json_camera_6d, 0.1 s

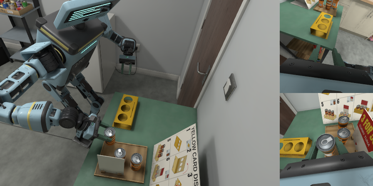R -146 199 860, 77 44 46, 1 71 -70, 53. L -97 -142 1232, -9 97 -21, -99 -10 -2, 40. Base. Camera 1723, 8 -70 -71
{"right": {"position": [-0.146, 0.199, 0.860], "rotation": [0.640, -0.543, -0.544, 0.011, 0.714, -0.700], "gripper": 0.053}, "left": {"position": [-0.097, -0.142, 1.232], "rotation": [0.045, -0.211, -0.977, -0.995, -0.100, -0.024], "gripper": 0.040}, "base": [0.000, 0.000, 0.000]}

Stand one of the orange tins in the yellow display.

{"right": {"position": [-0.143, 0.191, 0.866], "rotation": [0.636, -0.484, -0.601, -0.132, 0.699, -0.703], "gripper": 0.043}, "left": {"position": [-0.097, -0.142, 1.232], "rotation": [0.045, -0.210, -0.977, -0.995, -0.100, -0.025], "gripper": 0.040}, "base": [0.000, 0.000, 0.000]}
